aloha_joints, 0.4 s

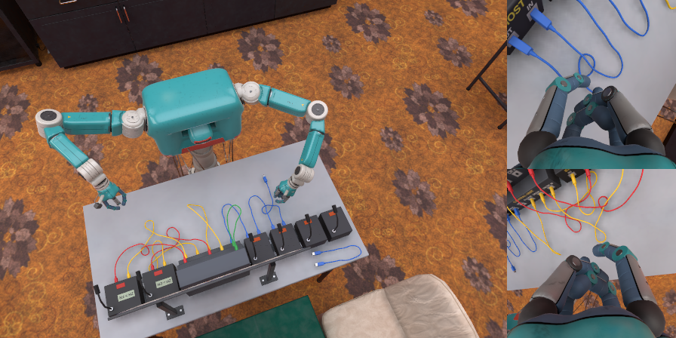R joints 87 118 -78 130 -72 63 7, 357 -412 290, 38 18 -91, -82 -38 -42, 0, tips 0 18 95, 11 0 123, 0 -16 67, -12 0 123. L joints 64 70 -74 95 -62 55 -69, 473 259 112, 2 -55 -84, -8 -83 55, 0, tips 0 -18 96, 11 0 123, 0 16 67, -11 0 123. Torso joints 504. Base. Camera 1049 -81 1659, -44 16 -88, 33 94 1
[1.119, 1.227, -1.297, 1.666, -1.088, 0.964, -1.201, 0.00, 0.000, -0.018, 0.096, 0.011, 0.000, 0.123, 0.000, 0.016, 0.067, -0.011, 0.000, 0.123, 1.516, 2.056, -1.362, 2.275, -1.256, 1.093, 0.114, 0.00, 0.000, 0.018, 0.095, 0.011, 0.000, 0.123, 0.000, -0.016, 0.067, -0.012, 0.000, 0.123, 0.504, 0.000, 0.000, 0.000]

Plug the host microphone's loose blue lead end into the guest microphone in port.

[1.162, 1.079, -1.277, 1.490, -1.051, 1.375, -1.723, 0.00, 0.000, -0.023, 0.085, 0.011, 0.000, 0.123, 0.000, 0.016, 0.075, -0.011, 0.000, 0.123, 1.517, 2.055, -1.361, 2.275, -1.255, 1.095, 0.115, 0.00, 0.000, 0.023, 0.085, 0.011, 0.000, 0.123, 0.000, -0.016, 0.075, -0.012, 0.000, 0.122, 0.504, 0.000, 0.000, 0.000]
